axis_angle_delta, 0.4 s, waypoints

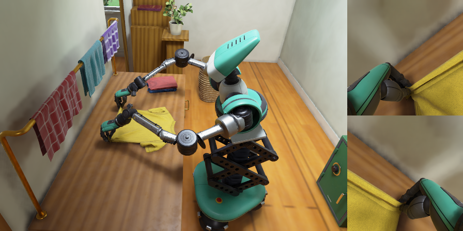R 741 -169 838, 19 -2 -98, 98 -8 19, 0, tips 14 38 125, 23 50 126, 2 48 126, -13 47 121, -28 49 109. L 762 125 836, 17 -1 -99, -98 9 -17, 0, tips 14 -39 125, 24 -50 126, 4 -51 126, -12 -47 122, -27 -49 109. Base. Camera 457 1162 1737, -4 -81 -59, -100 3 2

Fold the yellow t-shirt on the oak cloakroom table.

right position: 0.1 0.0 0.1; gripper: 4.6; thumb: 0.1 -2.3 0.0; index: -0.1 2.8 0.0; middle: 0.2 2.9 0.0; ring: -0.1 3.0 0.1; little: 0.0 3.0 0.0
left position: 0.2 0.0 0.0; rotation: -0.06 -1.00 0.01 0.5; gripper: 4.4; thumb: 0.1 2.4 -0.1; index: -0.2 -2.6 0.0; middle: 0.0 -2.7 -0.1; ring: -0.1 -2.9 0.0; little: -0.1 -2.8 0.1
base: 0.0 0.0 0.0
